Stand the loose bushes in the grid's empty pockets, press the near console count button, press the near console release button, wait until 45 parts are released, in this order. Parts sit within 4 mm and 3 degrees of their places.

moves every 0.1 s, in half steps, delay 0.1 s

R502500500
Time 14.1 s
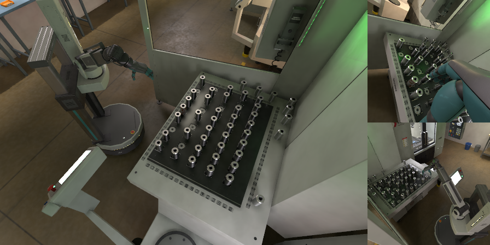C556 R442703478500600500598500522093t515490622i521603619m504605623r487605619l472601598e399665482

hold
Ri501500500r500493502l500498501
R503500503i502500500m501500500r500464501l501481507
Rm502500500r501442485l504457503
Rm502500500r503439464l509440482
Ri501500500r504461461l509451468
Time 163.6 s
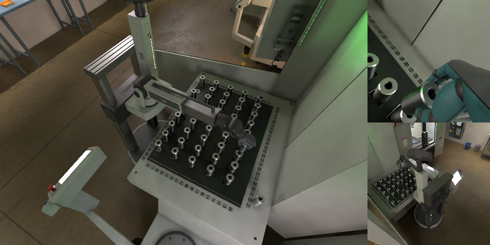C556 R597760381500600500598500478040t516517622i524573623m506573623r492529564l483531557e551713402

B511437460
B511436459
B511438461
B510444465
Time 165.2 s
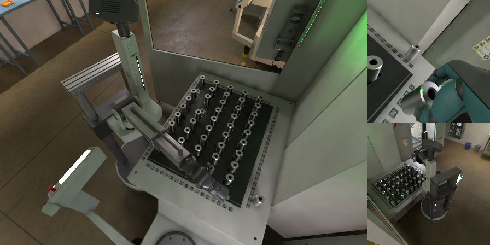C556 R550760316500600500592500461040t517517622i524573623m506572623r492529564l483531557e505713338

R513492612500490500500t502535488m499485495
R515492612502490500500
R516494615502490500500
R514494614502490500500
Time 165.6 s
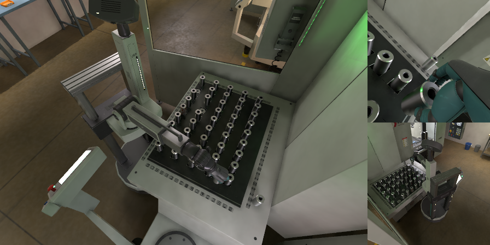C556 R553759340500600500595500467040t516517622i524573623m505572623r492529564l483531557e506713358

R513492612502490500500
R513492612502490499500
R513492612502490499500
R513492612502490500500
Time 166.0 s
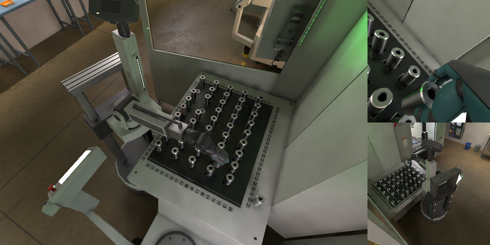C556 R556760365500600500597500474040t516517622i524573623m505572623r492529564l483531557e507713378

R513492610502490500500
R515494612502490500500t502534488
R513494612502490500500
R513492610500490500500
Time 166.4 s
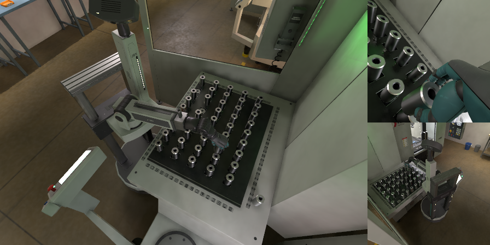C556 R559760389499600500598500481040t516517622i524573623m505572623r492529564l483531557e508714397

R512492614502490499500
R512492614502490499500
R513492612502490500500
R513492610502490500500
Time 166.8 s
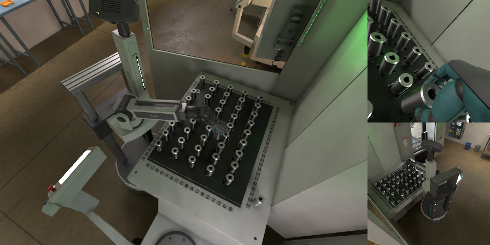C556 R561759414500600499599500488040t516517622i524573623m505572623r492529564l483531557e509714415

R511494611502490500500
R509494611502490499500
R505492612502492499500
R501492611502492500500
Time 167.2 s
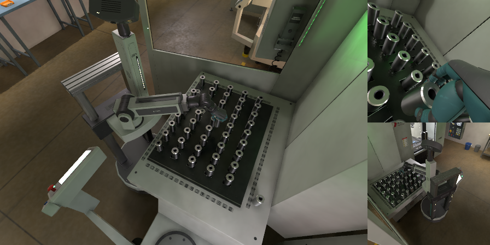C556 R563760438500600500600500495040t515517622i524573623m505572623r492529564l483531557e511714433

R494492612502490500500
R490492613502490500500
R484492611502490500500
R480492610502490500500
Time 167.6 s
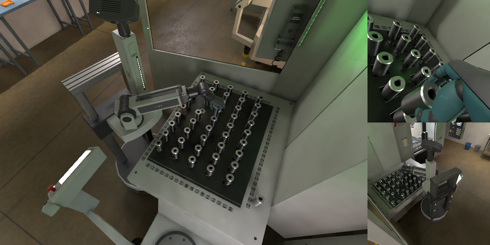C556 R562759463500600500600500502040t515517622i524573623m505572623r492529564l483531557e510714451

R475492607502490500500
R473492607502490500500
R471492608502490499500
R470494610502490500500
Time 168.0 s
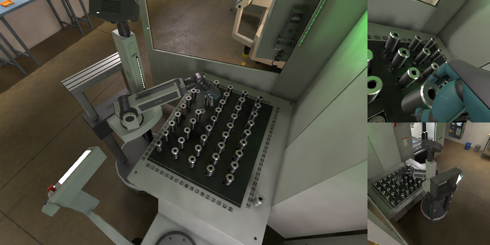C556 R556759486500600500600500509040t515517622i524573623m505572623r492529564l483531557e506714469

R471494608502490500500
R473492609502490500500
R471492606502490500500
R471492606500490500500
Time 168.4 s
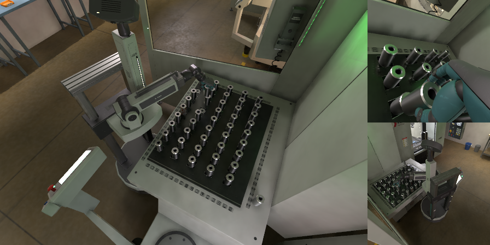C556 R550760510500600500599500516040t515517622i524573623m505572623r492529564l483531557e502714486

R471494608502490500500
R471496606502490500500
R472512602502490500500
R475532591502492500500
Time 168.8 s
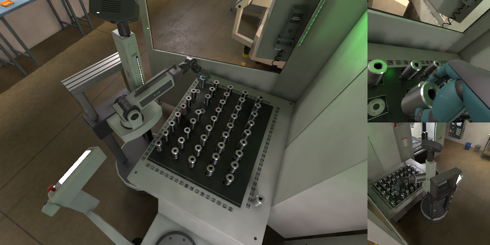C556 R543761534500600499597500523040t515517622i524573623m505572623r492529564l483531557e498714505

R482556558502494500500
R491570529
R497564505t502534488i497481496m501484495
R500544498
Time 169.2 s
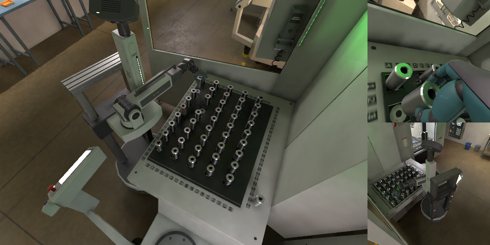C556 R539775546500600499597500526040t515517622i524573623m505572623r492529564l483531557e496724516

R501520494
hold
R499492496
hold
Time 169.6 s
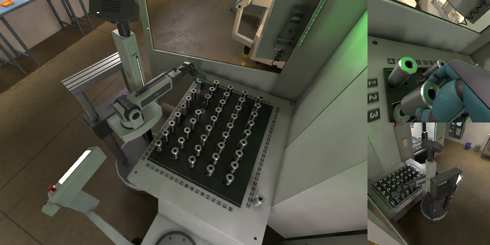C556 R540780545500600500597500526040t515517622i524573623m506573623r492529564l483531557e496730516

hold
hold
R501490496
R499488494
hold
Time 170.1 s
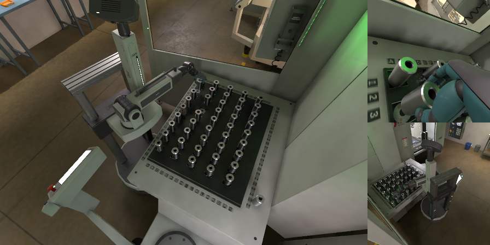C556 R539779545500600500597500526040t515517622i524573623m506573623r492529564l483531557e496730516

hold
hold
R495498495
R489504493
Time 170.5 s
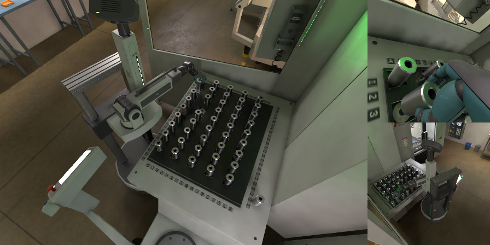C556 R539779545500600500597500526040t515517622i524573623m506573623r492529564l483531557e496729515

R487508493
R489508493
R493510496
R497512497
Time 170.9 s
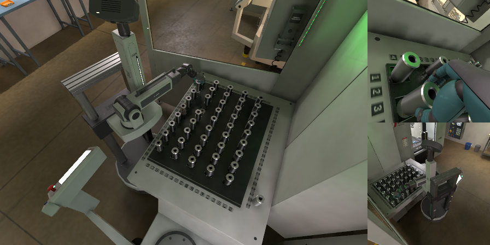C556 R537783544500600500597500526040t515517622i524573623m506573623r492529564l483531557e494732514

R499510498
R501508496
R501506496t504534487m500484494
R500506498
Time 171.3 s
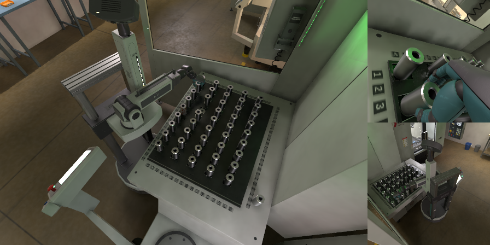C556 R537787544500600500597500526040t515517622i524573623m506573623r492529564l483531557e493735514

R499502498
R499504498t503526492i498486497m500488496
R501504496t501509498i499495499m500496499r500500499
R501504496t499500500i500501500m500501500r500500499l499500500
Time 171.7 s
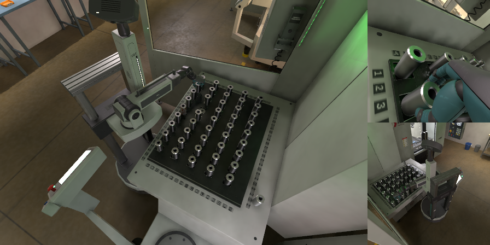C556 R537788544501600500597499526041t515517622i524573623m506572623r492529564l483531557e493737514

Rt499500500r499500500l499500500
Rt499500500i500501500m500501500r499500500l501500500
Rt499500500i500501500m500501500r500500501l501500500
Rt500498500i500503500m500504500r501500500
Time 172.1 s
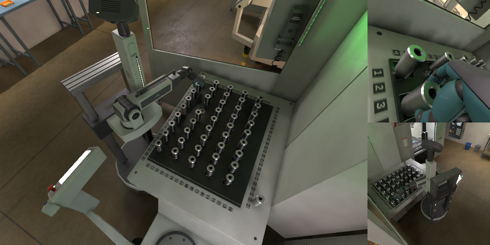C556 R537789544500600500597500526045t515515622i524575623m506574623r492529565l483531556e494737515

Rt500495500i500506500m500507500r500500503l500500502
Rt501494500i500509500m500509500r499501507l500500508
Rt500495500i500509500m500508500r499501505l500499508
Rt500498500i500505500l500501508
Rr500501503l500501504
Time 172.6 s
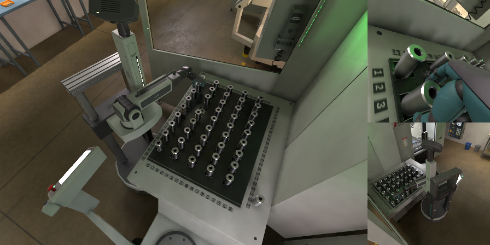C556 R537789544500600500597500526060t515509622i524584623m506583623r492529571l483531562e494737514

R499474498m500501500r500501503l500501503
R499440498r500501503l500501502
R504418484r500501503l500501502
R512410466500502500500i500501500m500501500r500501503l500501502
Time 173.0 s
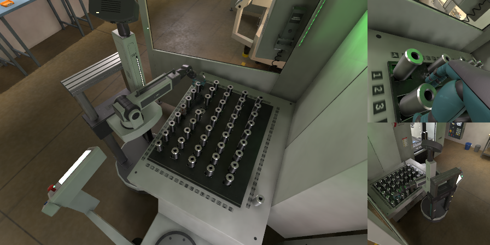C556 R537783544500600500597500526062t515508622i524586623m506586623r492531575l482531566e493733514

R523428436500504500500t500496500i500504500m500504500l500501502
R532456409500506500500t500493500i500507499m500508500l500500503
R536482391500508498500t500490500i500509498m500510500l500500503
R536494389500508498500t500489500i500510498m500511500l500500502
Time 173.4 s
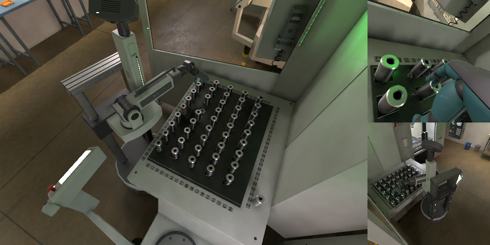C556 R541769532500600500597500523069t515505622i524590623m506590623r492532578l482532569e496721504

R536498389500508498500t500489500i500510497m500511500
R539498388499508498500m500508500
R539498388498508500500
R539500388498508500500
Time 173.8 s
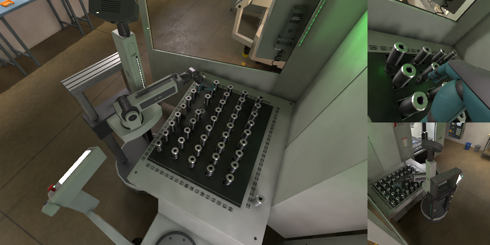C556 R549768509502600501598498518093t515492622i524602620m506603623r492532578l482532570e501721486

R537500387499510498500
R536500389499510498500
R535498385499508498500
R533500386500508498500
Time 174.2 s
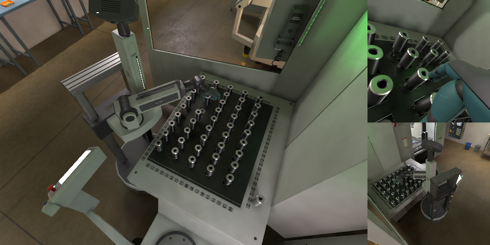C556 R558768485502600501599498512093t515491622i524603619m506604623r492532578l482532570e506721469

R530500388500508498500
R531500386498508500500
R529498386498510500500
R529498384499510498500
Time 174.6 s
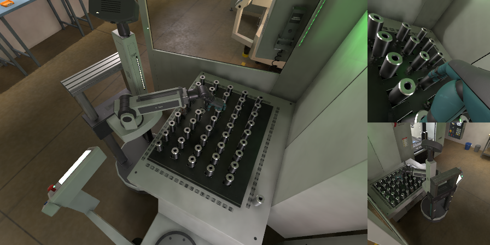C556 R565768462503600501600497506093t515491622i524603619m506604623r492532578l482532570e511721451

R531498386499508498500
R531500386499508498500
R529500386499510498500
R529500386499510498500
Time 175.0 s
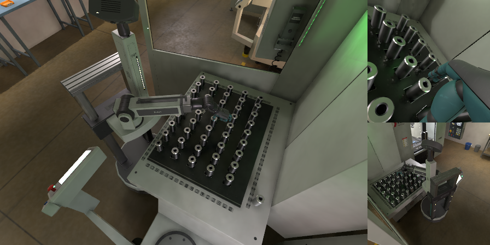C556 R572768438504600501600496500093t515491622i524603619m506604623r492532578l482532570e517721434

R529500386498508500500
R529500386498508500500
R529498386499508498500
R528498388499508498500
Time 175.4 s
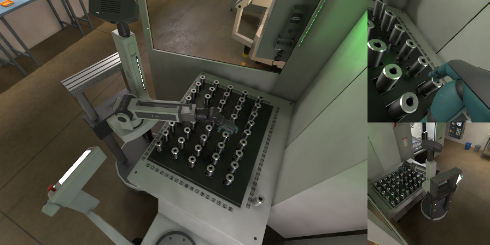C556 R578768414505600500600495494093t515491622i524603619m506604623r492532578l482532570e523721416

R529500386500508498500
R528500388500510498500
R528500388498510500500
R529500386498508500500
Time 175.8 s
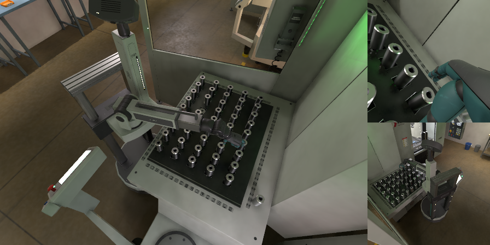C556 R585768390506600500599494488093t515491622i524603619m506604623r492532578l482532570e530721397

R528500388499508498500
R528500388499508498500
R526500387499508498500
R526498387499508498500
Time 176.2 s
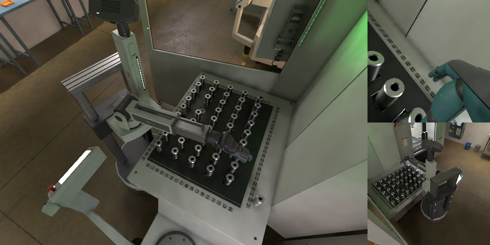C556 R591768366506600499598494482093t515491622i524603619m506604623r492532578l482532570e537721377

R526498387499510498500
R526498387499510498500
R526500387498508500500
R526500387498508500500
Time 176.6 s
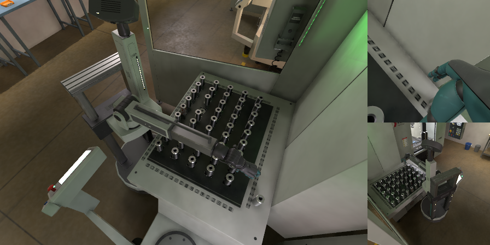C556 R597768342507600499597493476093t515491622i524603619m506604623r492532578l482532570e544721358

R525502393499508498500
R524506399499508498500
R518512422499506498500
R513520444
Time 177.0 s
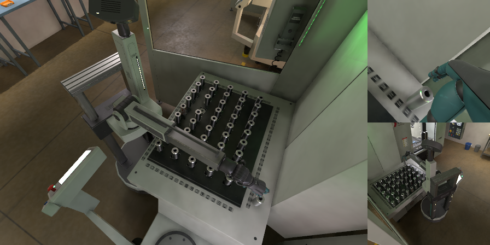C556 R603768320508600498595492471093t515491622i524603619m506604623r492532578l482532570e551722339

R507518471498502500500
hold
hold
hold
